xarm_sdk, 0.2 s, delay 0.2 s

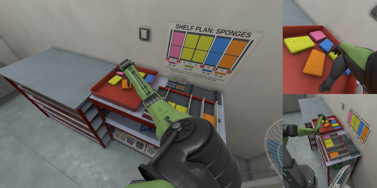R 614 -515 78, 1 -3 -100, 56 -83 3, 96, tips 15 -22 118, 21 115 118, 4 115 120, -13 116 116. Base. Head -49 46. Camera 103 -61 618, 46 -52 -72, -75 -66 0
arm.set_servo_cartesian([614.4, -515.4, 78.1, 178.2, 0.7, 34.0])
arm.set_gripper_position(850)
arm.move_thumb(15.1, -21.6, 117.8)
arm.move_index(20.9, 115.2, 118.5)
arm.move_middle(3.6, 115.4, 120.1)
arm.move_ring(-12.7, 116.1, 116.4)
base.move(0.0, 0.0, 0.0)
head.move(-48.7, 45.7)

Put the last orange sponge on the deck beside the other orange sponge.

arm.set_servo_cartesian([640.2, -509.8, 97.5, 179.3, 3.9, 42.4])
arm.move_thumb(15.1, -17.9, 119.2)
arm.move_index(20.9, 113.8, 118.6)
arm.move_middle(3.7, 114.4, 120.1)
arm.move_ring(-12.7, 114.1, 117.4)
